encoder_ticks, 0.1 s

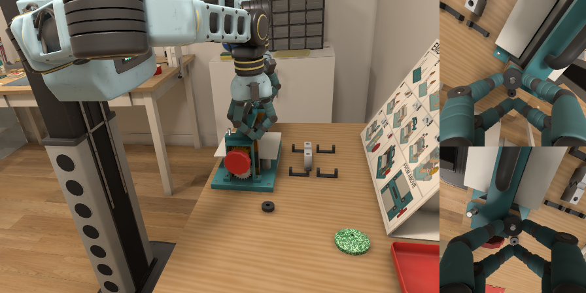R joints 102 37 -107 111 -84 78 -128, 425 -105 942, 0 0 -100, 94 34 0, 19, tips 19 -18 130, 19 18 131, -19 6 126, -19 -4 126. L joints 83 38 -86 113 -95 92 -73, 410 96 942, 0 0 -100, -85 -53 0, 20, tips 18 17 130, 19 -18 131, -19 -4 126, -19 6 127. Torso joints 693. Base. Camera 546 -757 1257, -26 85 -46, 96 24 -10
3213,2469,835,3309,1090,2935,591,19,19,-18,130,19,18,131,-19,6,126,-19,-4,126,2995,2480,1070,3338,967,3094,1220,20,18,17,130,19,-18,131,-19,-4,126,-19,6,127,693,0,0,2048

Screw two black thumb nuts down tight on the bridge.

3233,2475,817,3334,1098,2924,911,4,18,5,120,19,-18,110,-19,-15,113,-19,17,113,3003,2480,1066,3313,973,3085,780,4,18,-1,123,19,10,117,-19,9,119,-19,-7,120,692,0,0,2048
